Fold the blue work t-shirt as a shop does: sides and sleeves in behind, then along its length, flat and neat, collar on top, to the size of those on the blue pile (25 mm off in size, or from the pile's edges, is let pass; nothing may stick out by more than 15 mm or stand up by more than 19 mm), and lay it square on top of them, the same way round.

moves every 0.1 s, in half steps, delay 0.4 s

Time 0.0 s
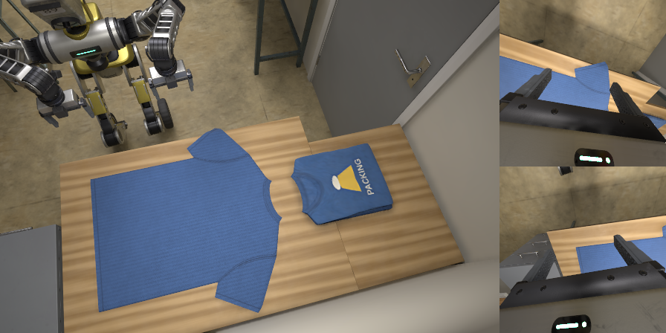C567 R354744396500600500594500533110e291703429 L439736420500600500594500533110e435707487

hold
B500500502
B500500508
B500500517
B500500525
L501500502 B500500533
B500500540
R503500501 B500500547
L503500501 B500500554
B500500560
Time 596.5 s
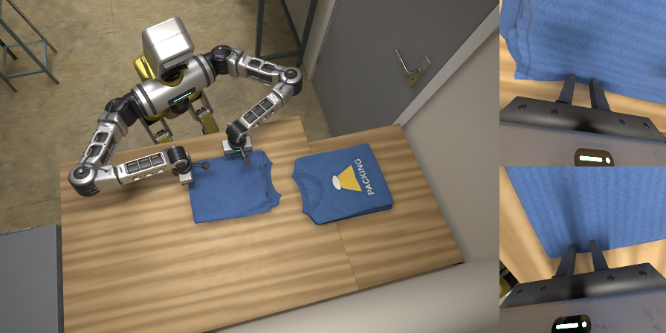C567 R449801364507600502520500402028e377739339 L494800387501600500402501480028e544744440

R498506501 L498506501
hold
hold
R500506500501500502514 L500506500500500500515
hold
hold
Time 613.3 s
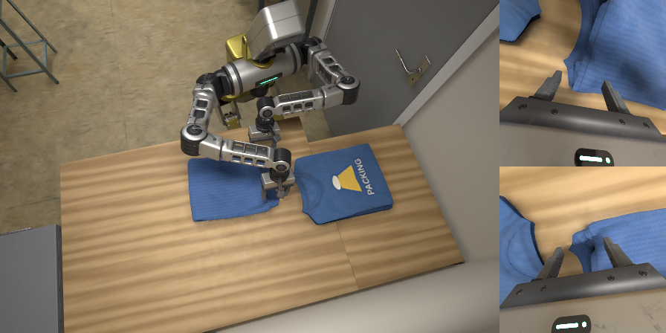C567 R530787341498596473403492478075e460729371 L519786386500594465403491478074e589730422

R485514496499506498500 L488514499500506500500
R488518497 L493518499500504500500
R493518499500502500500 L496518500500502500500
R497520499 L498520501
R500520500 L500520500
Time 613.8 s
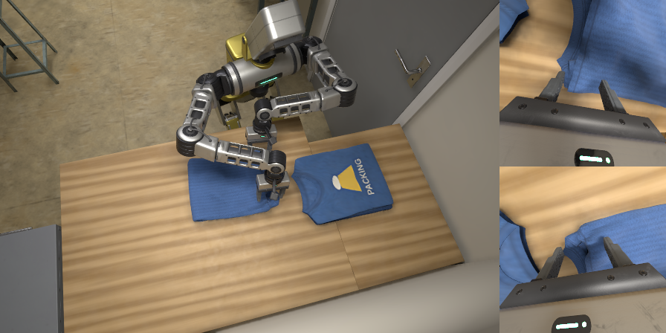C567 R525790340497596473402493484075e456731371 L515790386498594465402491484065e587732420

R500522500 L500520500
R500520500 L500520500
R500520500 L500520500
R500518500 L500518500
R500516500 L500516500
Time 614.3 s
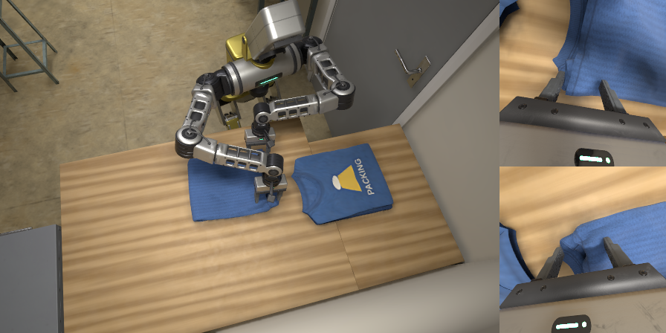C567 R524796340497596473401493485075e455733370 L515795385497594465402492485065e586735419

R500514500 L500514500
L500508500500500500497
R500504500500500500497
hold
hold
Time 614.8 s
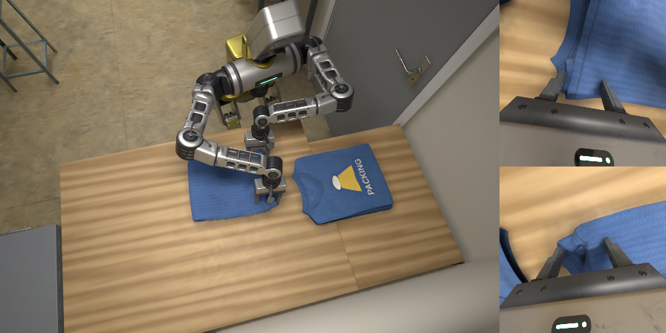C567 R524800340497596473401492485075e456735369 L515799385497594465402492485065e586736418

R500504500
hold
L500500500500500500503
hold
R500504500502500499503 L499500498500500500497
hold
L500502500
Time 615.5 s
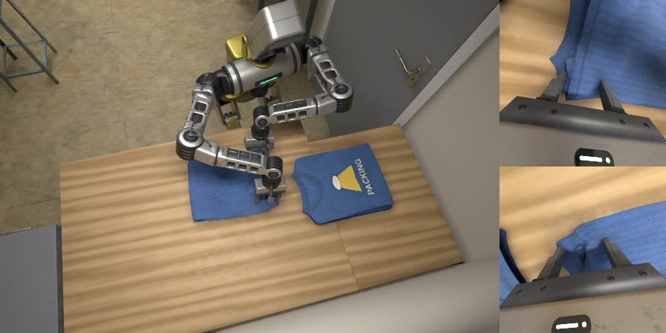C567 R524800340496596473402492485072e456735369 L515800386497594465402491485063e586737418

R500504500499500498497
R500504500500500500500
R500506500501500502500 L501504497500502500500
R502506499500502504500 L501506497501502502503
R500506500500502504500
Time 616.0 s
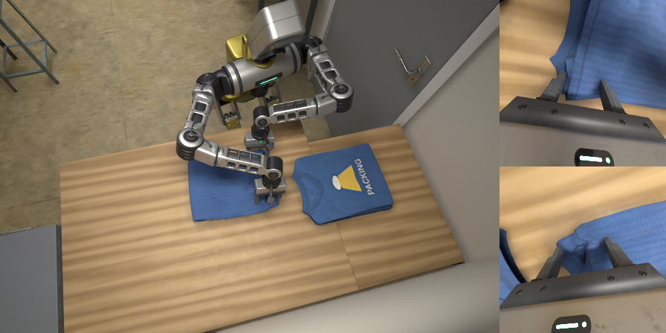C567 R524800340496596473402492485075e456735369 L515800386497594465402491485062e586737418

R500504500 L502504499
R500504500502500499503 L500504500500500500497
hold
hold
R500504500500500500497 L502504499500500500496
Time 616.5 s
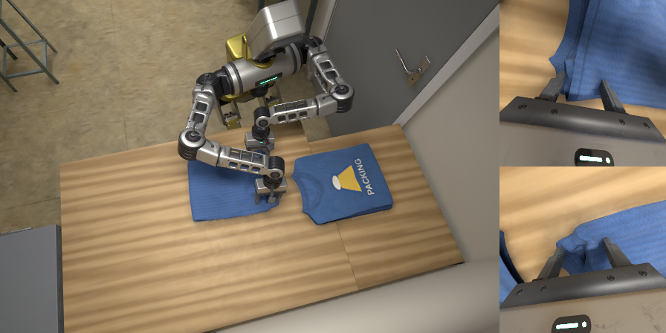C567 R524800340493596472402489486072e458735369 L515801385496594465401490486065e587738418

L502506499500500500509
hold
hold
hold
hold
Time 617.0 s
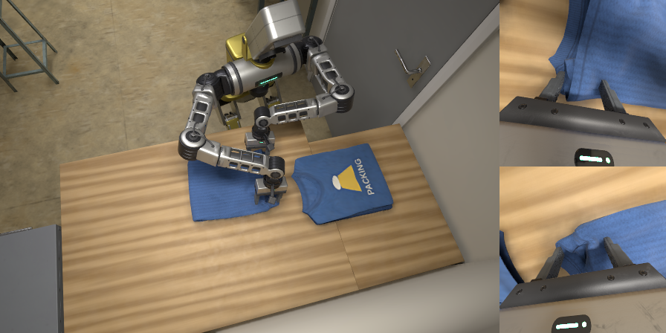C567 R524800340493596473402489486072e458735369 L515801385496593465401490486061e587738418

hold
R500506500 L500504500
R499506498500500500496 L499504498500500500496
R497504499501500502500 L497504499
R496504500501500502494 L497504499501500502495
R495506498501500502500 L495504498
R495504498501500502495 L495504498501500502496
R493506499 L495504498
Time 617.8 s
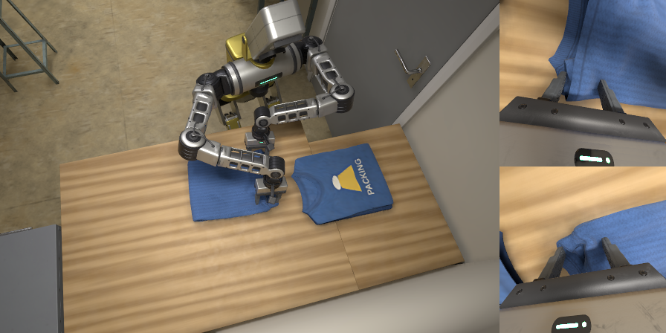C567 R523800340492596472402488486069e458735369 L514801385495593464401490486060e587738418

R493506499499500503495 L495504498499500503495
R493504499 L493504499
R493506499499500503494 L496504500501500502496
R492506497500500504500 L493506499502502504500
R493504499502500504495 L495506498500502504495
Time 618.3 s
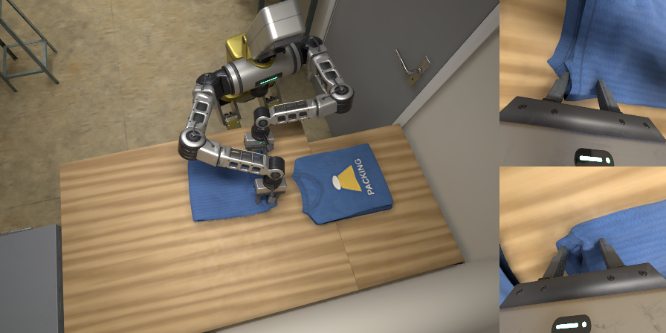C567 R522800340490596472402486486054e458735369 L513801385494593464402488486047e587738418

R493506499502502504500 L493504499
R493506499500502504494 L493504499499500503495
R492506497499500507500 L493504499500500504500
R493504499500500504494 L496504500500500504496
R490504498 L493504499500502504500
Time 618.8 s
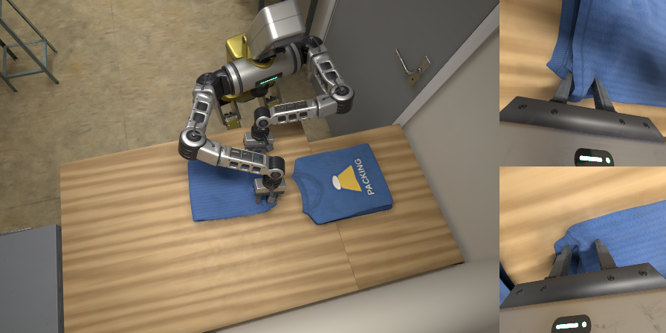C567 R520800340487595472402483486044e458734369 L512801385491593464402486487038e587739418

R493506499500500500495 L493504499500502504495
R493506499 L493504499
R493504499501500502494 L493504499502500504495
R490504498 L493504499
R493506499502500499494 L494504501500500500494
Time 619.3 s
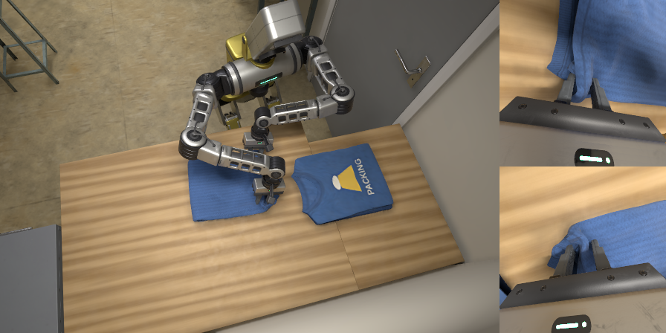C567 R519800339484594471403479487029e458734369 L511801384487592463402482488026e588740418

R493506499 L491504500
R493506499502500499493 L491506500500502500494
R493506499
R493508499500500500494 L494504501502500499494
R491508500 L491504500
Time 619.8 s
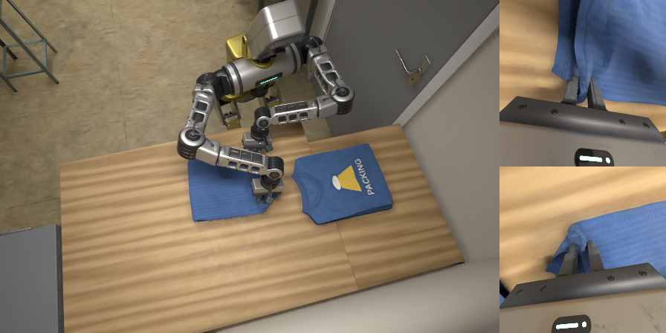C567 R517800339484594471403479487019e457734369 L509800384486592463403480487018e588740418

R491508500503500501494 L491506500503500501494
R493508499503502501494 L494506501501502502494
L496506502500502500494
R497508499 L496506502502500499494
L496506502502500499495
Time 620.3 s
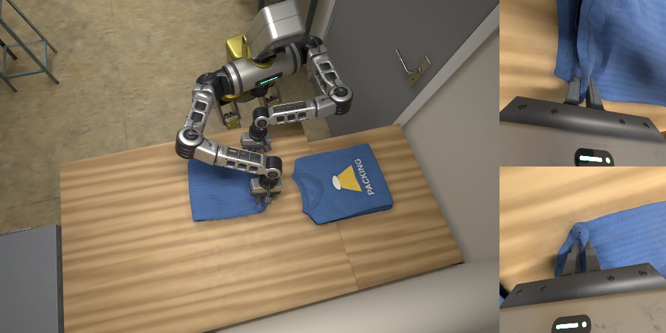C567 R516799339484594471403479486009e455734370 L508800384486592463403480487011e586740418

hold
hold
R497506499 L498506501
hold
R497508499
hold
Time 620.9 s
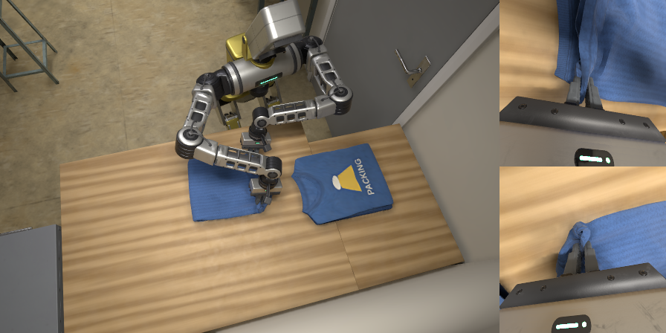C567 R516799339484594471403479487009e456734370 L508800384486592463403481487011e586740418

hold
R497502499 L498500501
R497496499502500499500 L498494501
R500490500501498497500 L498488501501500497500
R502484499 L500482500
R502480499501500497500 L501478502499500498500
R504476498500500496500 L503476501498498496500
R504474498 L503476501
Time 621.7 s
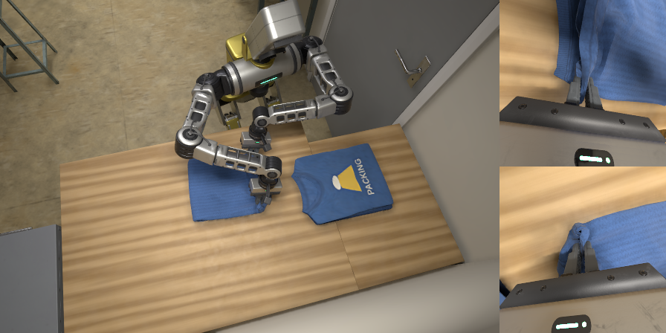C567 R516798339485595471403480486008e455733370 L508798384487592463403481488011e586739418

R504474500501500497500 L502474499501500497500
R504476500500498496500 L504474498501500497500
R504476498 L502476499498498496500
R504478498499500498500 L503478501498498496500
R504480500499500498500 L503478501
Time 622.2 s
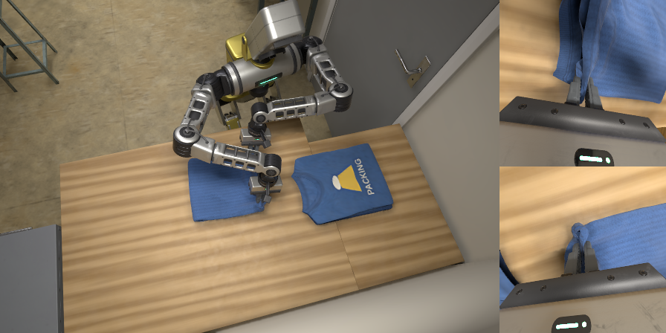C567 R517791339487595472402483486008e454731371 L509792384490592463402484487010e585735419

R503484501501500497500 L502482499499500498500
R502486499501500497500 L502486499
hold
R500498500
hold
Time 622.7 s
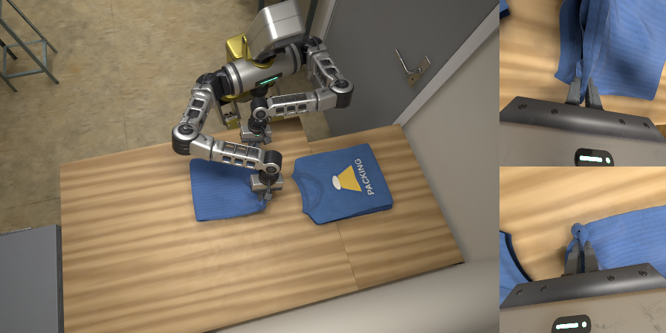C567 R518786339490595472402485485008e453730372 L509786384492592462402486486010e584732419

R500500500
hold
hold
hold
R500500500
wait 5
R504488498499498498500 L504488498499498498500
R508476499 L506474499
R511468500499498498500 L508466499498498496500
R513464499498498496500 L513464499498496496500
R514458496498498496500 L513460499498496496500
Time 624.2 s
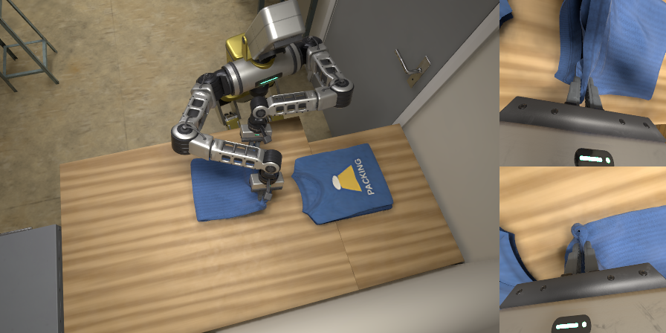C567 R518784338491596472402486485008e453729372 L509785384493592462402487486010e584731420

R516456497498498496500 L513456499498496495500
R517458499498496496500 L514456498498496495500
R519456498498496495500 L516456497498496495500
R521456498498496495500 L519456498498496495500
R522456499498496495500 L519458498498496495500
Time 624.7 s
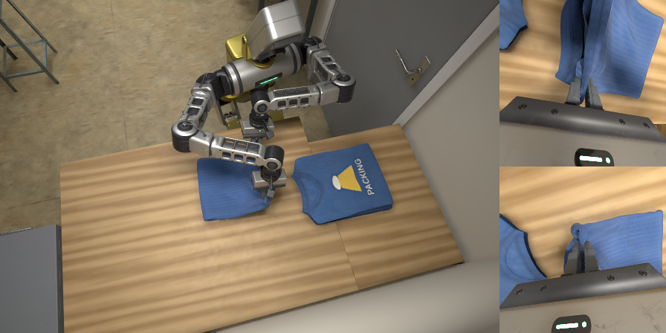C567 R520776338494595471402489483008e454726373 L512776384496592461402489484010e584726422

R522458499498496495500 L517460499497496493500
R522462499498496495500 L517462499495496493500
R522466499498498495500 L517464499496496495500
R522468501498498495500 L517468499498496495500
R520472502498496495500 L517474499498496495500e499492513
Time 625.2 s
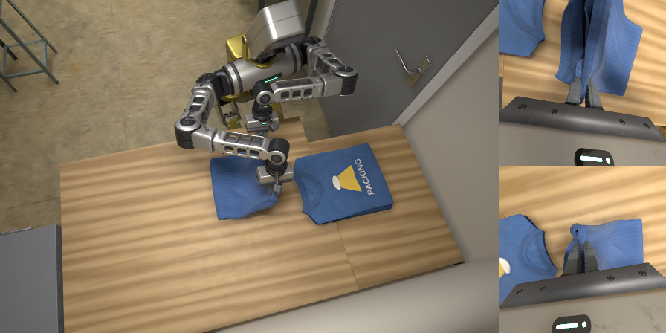C567 R526764337500595469402493480008e457723374 L516764383502591459402494481010e585720425

R518476501498496495500 L515478500498496495500
R517480499498498495500 L513480501498498495500
R513482501 L512482501497498497500
R507490501499498498500
L502498499
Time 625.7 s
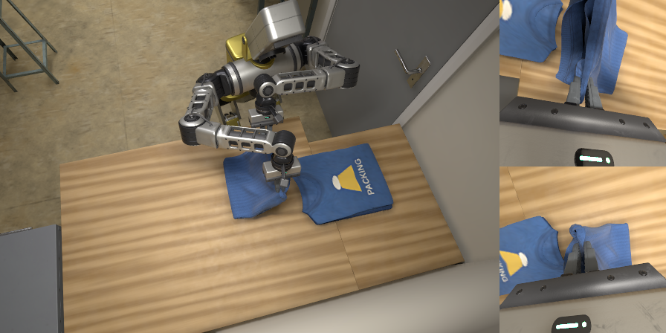C567 R532754338506594467403498477008e462720376 L521754383509589456403499477010e585716429

hold
hold
hold
R502494499e501488502 L500494500e499494498
R500482500e501476502 L500482500e499482498
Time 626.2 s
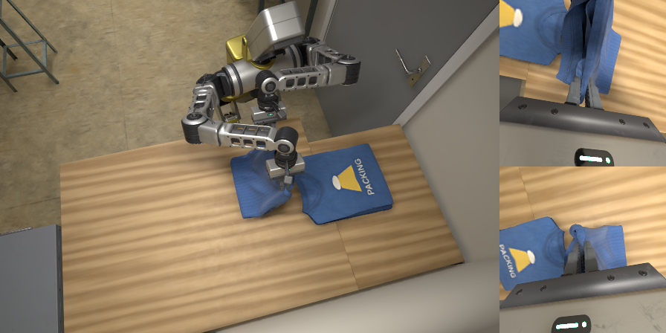C567 R534751338508594466403500476008e463719376 L523751383511588455403500476010e585714430

R500468500e501466502 L501468502e498468501
R500458500e501460502 L500458500e498460501
R500448500e503456501 L500448500e496454502
R500450500e503456501 L500450500e496454502
R500456500e501458502 L500456500e498458501
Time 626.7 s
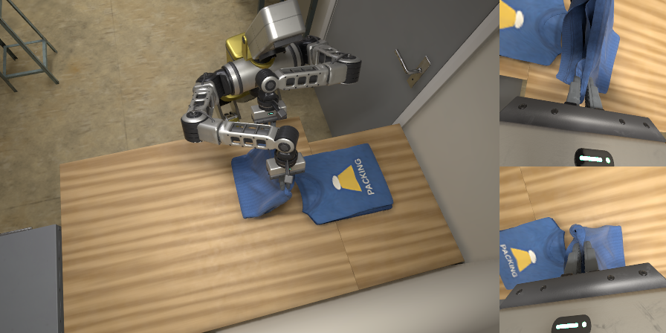C567 R535748338508594466403500476008e463717376 L523749383511588455403500476010e585713429

R500460500e500460500 L500460500e498460501
R500464500e499462498 L501462502e500460500
R500460500e500460500 L501460502e498458501
R500462500e500460500 L500462500e499460498
R500460500e500460500 L500462500e497460499
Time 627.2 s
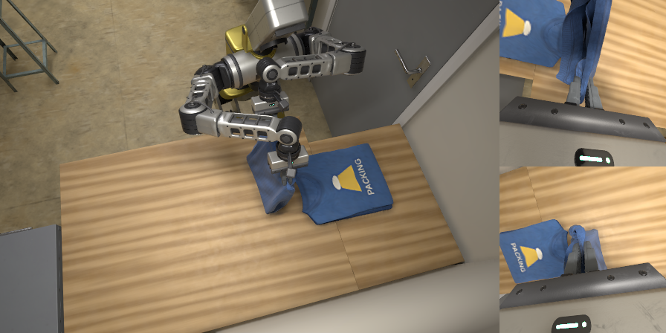C567 R535735338508594466403500476008e464705377 L523736383511588455403500476010e585701430

R500462500e500462500 L500462500e497460499
R500460500e500460500 L500460500e498460501
R500460500e500460500 L500460500e497460499
R500466500e499462498 L500464500e499462498
R500476500e497468497 L500476500e501468497
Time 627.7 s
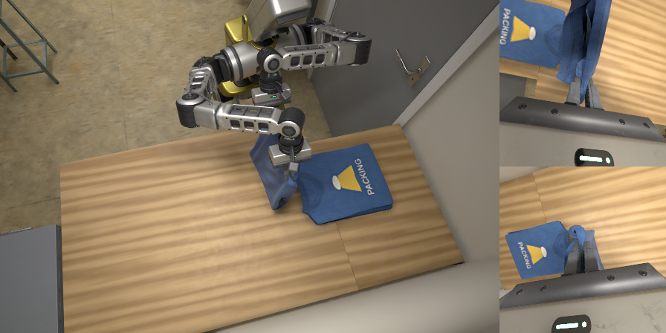C567 R534723338508594466403500476008e464692377 L523724383511588455403500476010e585688430

L500490500e501482497
hold
hold
hold
hold
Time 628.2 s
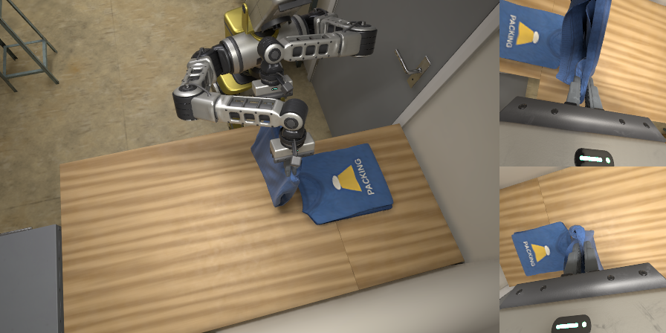C567 R535716338508594466403500476008e463684376 L523716383511588455403500476010e585680430

hold
hold
hold
hold
hold
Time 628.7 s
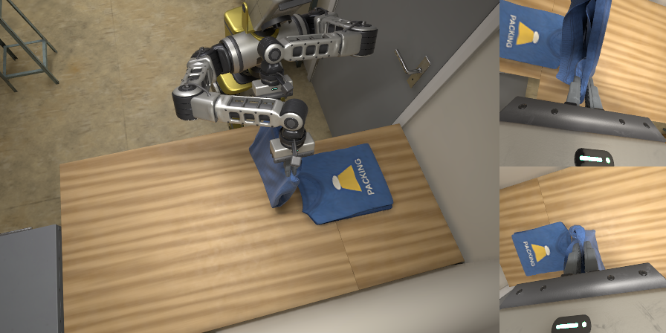C567 R534716338508594466403500476008e463684376 L523717383511588455403500476010e585679429

hold
hold
B500500502
B500500509
B499500522
B498500536
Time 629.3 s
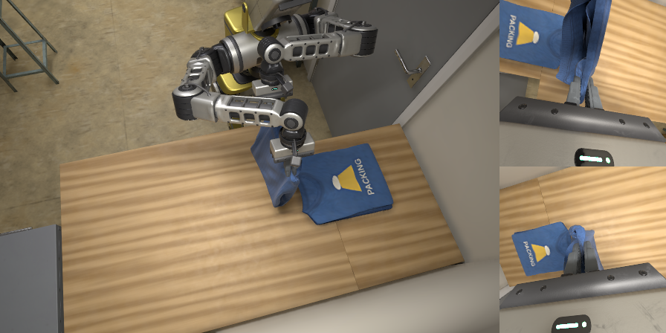C567 R535716338508594466403500476008e463684376 L523717383511588455403500476010e585679429

R503498501 B498500548
R503498503 L503498501 B498500558
R503500501 L503500501 B498500566
B498500571
B497500573
